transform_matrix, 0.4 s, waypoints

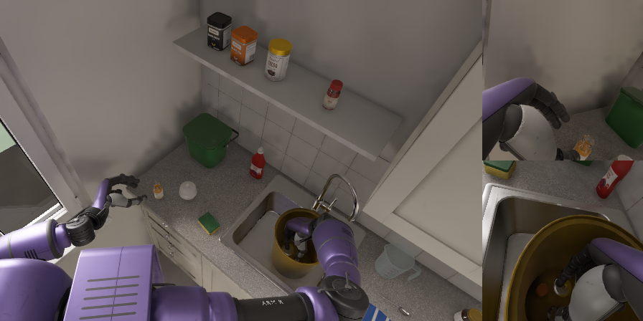R 443 -924 880, -33 4 -94, 93 20 -31, 27, tips 26 45 218, 36 119 220, 4 76 130, -17 70 116, -37 68 104. L 728 -216 1037, 41 -73 -55, -87 -49 0, 66, tips 26 -36 218, 41 -128 220, 11 -128 219, -17 -70 115, -38 -68 104. Camera -101 -496 2292, 61 -14 -78, -11 -99 8
right matrix: -0.176 0.928 -0.328 0.443 0.979 0.200 0.039 -0.924 0.102 -0.314 -0.944 0.880; gripper: 0.027; thumb: 0.026 0.045 0.218; index: 0.036 0.119 0.220; middle: 0.004 0.076 0.130; ring: -0.017 0.070 0.116; little: -0.037 0.068 0.104
left matrix: 0.266 -0.874 0.407 0.728 -0.483 -0.486 -0.728 -0.216 0.834 -0.003 -0.552 1.037; gripper: 0.066; thumb: 0.026 -0.036 0.218; index: 0.041 -0.128 0.220; middle: 0.011 -0.128 0.219; ring: -0.017 -0.070 0.115; little: -0.038 -0.068 0.104

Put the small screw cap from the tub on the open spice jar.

right matrix: -0.268 0.937 -0.224 0.443 0.955 0.289 0.066 -0.912 0.127 -0.196 -0.972 0.801; index: 0.034 0.119 0.219; middle: 0.003 0.076 0.130; little: -0.036 0.069 0.104
left matrix: 0.268 -0.873 0.407 0.756 -0.481 -0.488 -0.729 -0.261 0.835 0.000 -0.550 0.981; index: 0.042 -0.128 0.219; little: -0.037 -0.069 0.104
